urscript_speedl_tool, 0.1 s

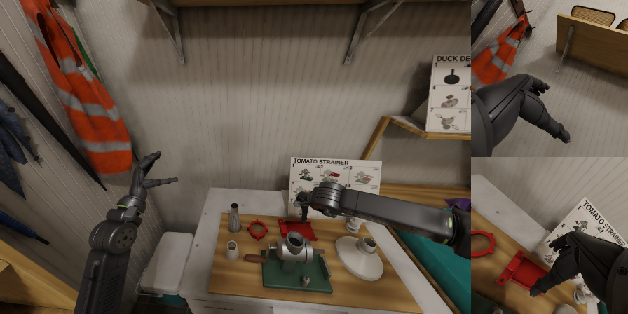R 250 500 392, -2 100 -2, 10 2 99, 80, tips 13 -7 104, 18 85 105, 3 86 105, -10 86 102, -24 86 87. L -211 284 382, 69 0 73, 61 55 -57, 81, tips 13 10 103, 18 -89 104, 3 -90 105, -11 -90 102, -24 -88 86. Base. Camera 684, 0 54 84, 100 0 0

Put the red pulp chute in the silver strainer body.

speedl(in_tool([-0.083, 0.042, 0.160, -0.07, -0.09, -0.14]), a=5) # right
rq_move(3) # right
set_thumb([0.000, 0.000, 0.000]) # right
set_index([0.000, 0.000, 0.000]) # right
set_middle([0.000, 0.000, 0.000]) # right
set_ring([0.000, 0.000, 0.000]) # right
set_little([0.000, 0.000, 0.000]) # right
speedl(in_tool([0.000, 0.000, 0.000, 0.00, 0.00, 0.00]), a=5) # left
rq_move(0) # left
set_thumb([0.000, 0.000, 0.000]) # left
set_index([0.000, 0.000, 0.000]) # left
set_middle([0.000, 0.000, 0.000]) # left
set_ring([0.000, 0.000, 0.000]) # left
set_little([0.000, 0.000, 0.000]) # left
set_base([0.000, 0.000, 0.00])
